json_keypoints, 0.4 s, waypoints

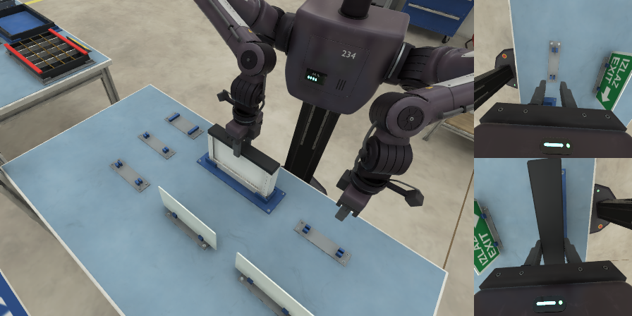R 390 -144 155, 1 0 -100, -98 20 -1, 41. L 473 174 191, 0 -1 -100, 98 -20 0, 28. Base. Camera 883 71 762, -57 -27 -77, -47 88 4
{"right": {"points": [389.2, -143.7, 274.8, 419.8, -150.0, 155.0, 360.0, -137.5, 154.7]}, "left": {"points": [472.8, 175.4, 311.1, 496.4, 169.5, 191.1, 449.2, 179.4, 191.0]}, "base": [0.0, 0.0, 0.000]}

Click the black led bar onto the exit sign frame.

{"right": {"points": [390.0, -144.4, 266.8, 414.9, -148.9, 146.8, 364.8, -138.6, 146.9]}, "left": {"points": [475.5, 175.6, 310.4, 498.4, 169.5, 190.4, 451.2, 179.4, 190.5]}, "base": [0.0, 0.1, 0.001]}
